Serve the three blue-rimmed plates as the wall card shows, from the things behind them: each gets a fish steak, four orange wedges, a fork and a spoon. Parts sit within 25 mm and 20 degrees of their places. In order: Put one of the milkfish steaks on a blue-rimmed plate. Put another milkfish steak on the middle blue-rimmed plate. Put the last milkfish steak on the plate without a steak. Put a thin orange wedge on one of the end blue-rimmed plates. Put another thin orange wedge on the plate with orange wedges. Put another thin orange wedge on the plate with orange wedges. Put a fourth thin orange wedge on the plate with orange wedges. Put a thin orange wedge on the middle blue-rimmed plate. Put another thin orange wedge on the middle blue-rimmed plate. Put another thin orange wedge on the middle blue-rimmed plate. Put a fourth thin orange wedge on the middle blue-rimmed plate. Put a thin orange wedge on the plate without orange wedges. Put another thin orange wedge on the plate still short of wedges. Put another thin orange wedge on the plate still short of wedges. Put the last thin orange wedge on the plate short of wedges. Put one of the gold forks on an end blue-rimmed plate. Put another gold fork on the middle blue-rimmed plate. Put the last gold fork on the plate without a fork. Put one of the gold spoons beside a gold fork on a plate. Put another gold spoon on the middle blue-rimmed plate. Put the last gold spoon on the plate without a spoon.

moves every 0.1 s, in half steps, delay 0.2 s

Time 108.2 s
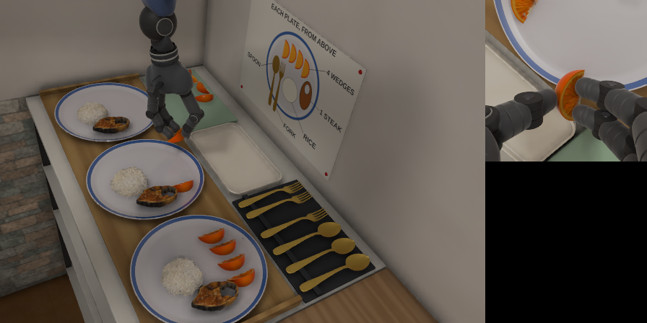C541 R484671466519598492413521544016t500480676i515518677m485517678e513536390

R502540438497552500500
R501544466499530501500
R499540487
R497520497500502500500
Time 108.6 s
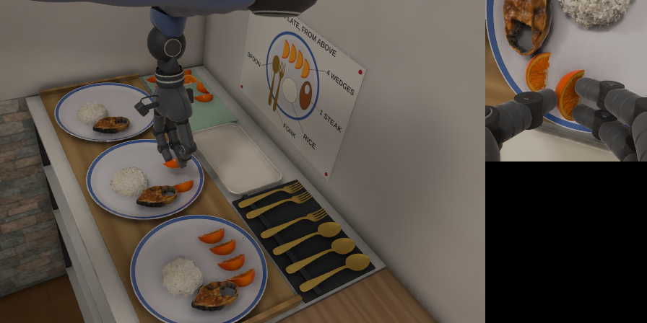C541 R486677448512598483445521581016t500480676i515518677m485517678e515540379

hold
hold
hold
hold
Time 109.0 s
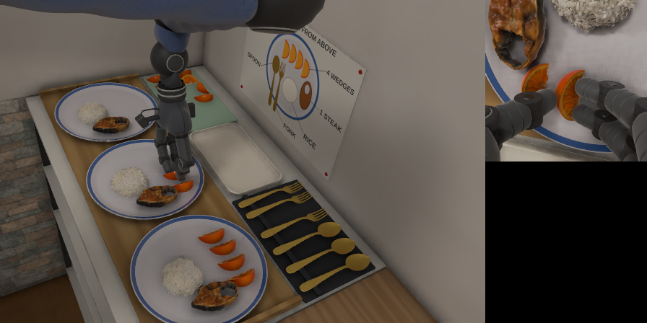C541 R486682446511598482450521584016t500480676i515518677m485517678e515543379

Rt500501500i500498500m500498500
R497496500t500501500i500499500m500499500
Rt500498500i500502500m500502500
Rt500497500i500503500m500503500
Rt500497500i500504500m500504500
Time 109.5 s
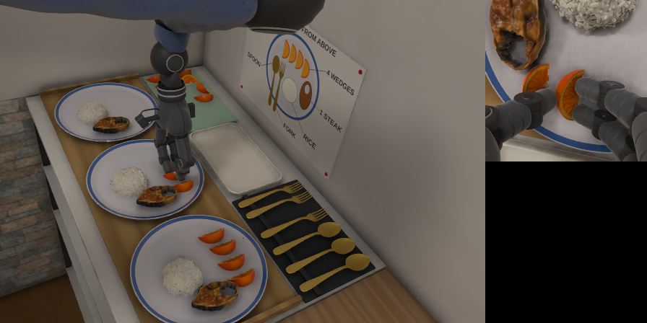C541 R486682446511598482450521584016t500479676i515518678m485518678e516543378

Rm500505500
Ri500502500
R497494500t500499500i500502500
R497476503t500499500
